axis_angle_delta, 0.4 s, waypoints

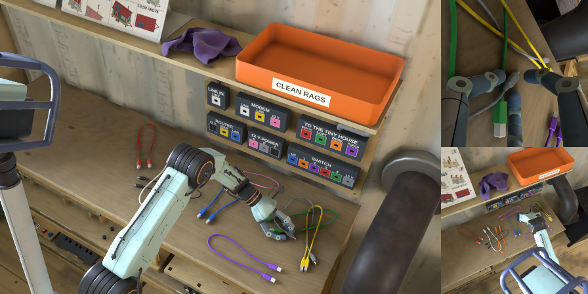R 537 -250 21, -1 -83 -55, -90 -23 36, 28, tips 0 -22 147, 20 11 146, -18 12 146. Base. Camera -347 -514 1298, 61 37 -70, 51 -86 0

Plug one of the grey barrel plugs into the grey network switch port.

position: 0.1 -0.2 -0.2; gripper: 1.2; thumb: 0.0 1.2 0.0; index: -1.0 -0.6 0.0; middle: 0.8 -0.6 0.1
base: 0.0 0.0 0.0
